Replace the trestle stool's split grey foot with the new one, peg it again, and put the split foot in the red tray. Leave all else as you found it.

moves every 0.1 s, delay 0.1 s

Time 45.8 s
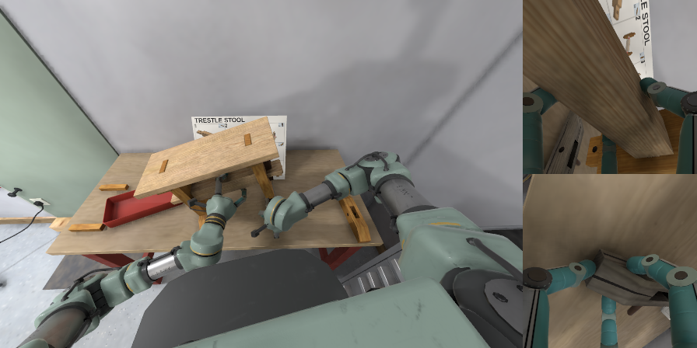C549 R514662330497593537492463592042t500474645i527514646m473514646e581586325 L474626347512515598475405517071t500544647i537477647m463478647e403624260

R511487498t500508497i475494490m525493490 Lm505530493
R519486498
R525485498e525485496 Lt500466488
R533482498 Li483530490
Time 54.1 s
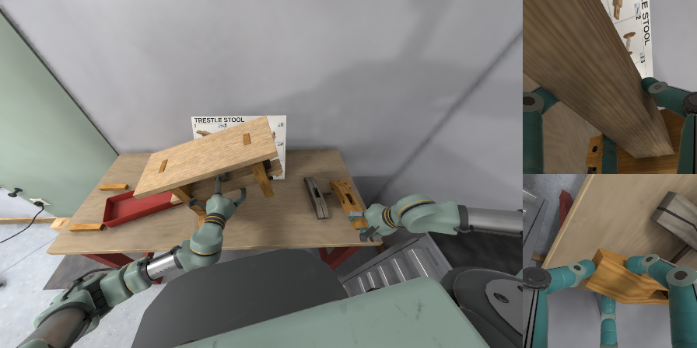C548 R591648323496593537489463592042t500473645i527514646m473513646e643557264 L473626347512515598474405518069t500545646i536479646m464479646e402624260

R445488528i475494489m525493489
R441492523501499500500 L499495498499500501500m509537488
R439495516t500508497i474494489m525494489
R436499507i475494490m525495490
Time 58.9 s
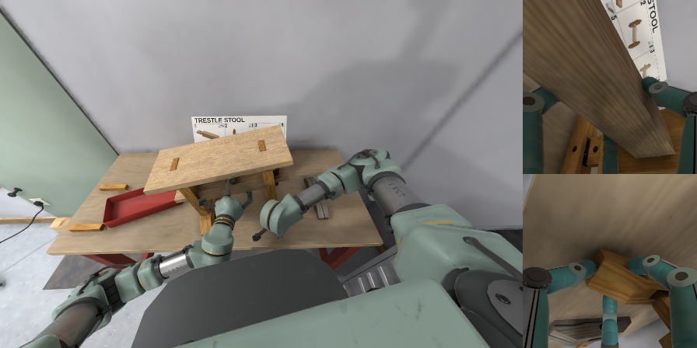C549 R517662329508591542482460590043t500474645i527516646m473515646e575586327 L479630347510519598486403520070t500546646i536479646m464480646e409625262

Rt500502500 L501496498
L502496498499500502500
R501498498501500501500 L503497498
L502497498499500503500m510534489
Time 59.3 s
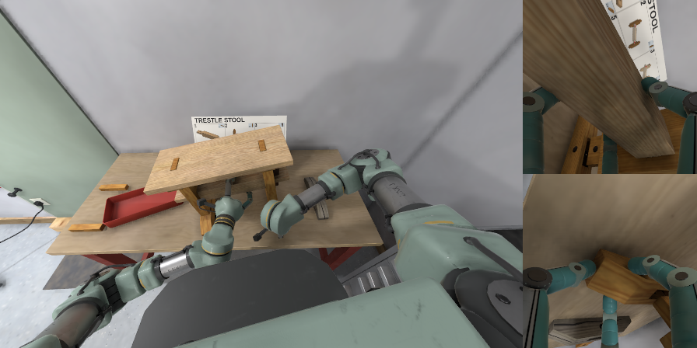C549 R518662330508591542482460590043t500474645i527516646m473515646e576586327 L479631347510519598486403520070t500546646i536479646m464480647e409625262

R501498498500500502500 L502497498i482537485
L502497498
L502497498499499502500
R500498498501500502500 L503497498
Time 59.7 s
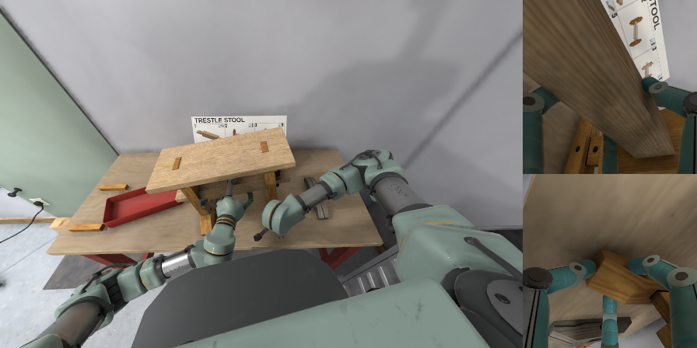C549 R518662330506591541482460590043t500474645i527516646m473515646e577586326 L480631347510519598488403520070t500546646i536479647m464480647e410626263

L503498498499500503500
R500499499501500502500 L503498498500500503500
R500499499500500503500 L504499498499500503500
R500499499500500503500 L504499498499500503500
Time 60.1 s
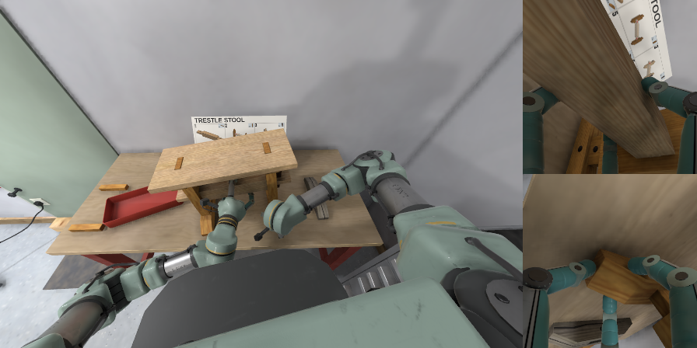C549 R518662330504591542483460590043t500474645i527516646m473515646e578586326 L481633347509520598491403521070t500546646i536479647m464480647e411626263

R501498498500500503500 L504499498499500503500
R501498498500499503500 L504499498499500503500i482536485
R501498498500499503500 L503498498499500503500
R500498499500500503500 L503498498499500503500
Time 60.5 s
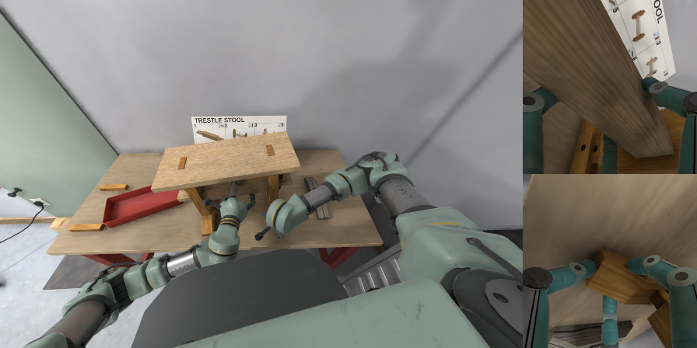C549 R518662330502591541484460590043t500474645i527516646m473515646e580586325 L482634347509521597494402521070t500546646i536479647m464480647e412626264

R500498499501500503500 L503498498499499503500
R500498499501500503500 L503499498499499503500m511534489
R501498498500500503500 L503499498499500503500
R500498498500500504500 L503499498499500503500
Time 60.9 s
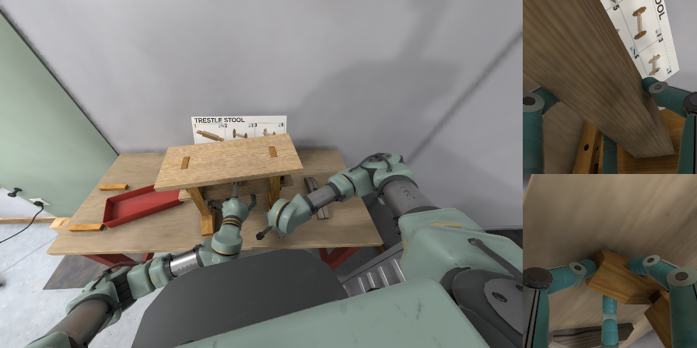C549 R518662330498591541486459590043t500474645i527516646m473515646e583587324 L483635348507522597497402522070t500546646i536479646m464480647e414627264

R501498498 L503499498500500503500
R500499498500500503500 L503500498i483536485
Rm527496489 L502501497499500502500m511533489
L501501498
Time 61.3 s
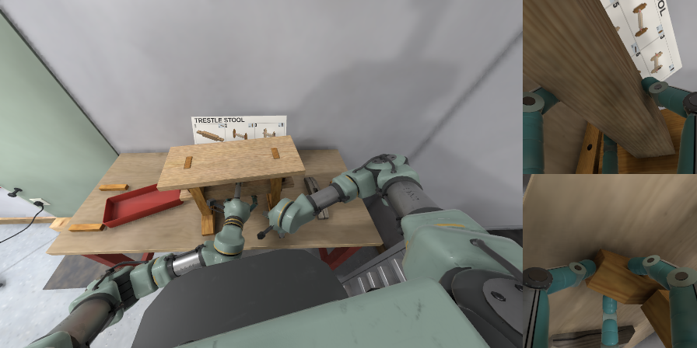C549 R518662330495591540487460591043t500474645i527516646m473515646e585587323 L484636348507521597500402522069t500546646i535479646m464480646e415627265

R500498498 L500500498
hold
Ri474494489
hold
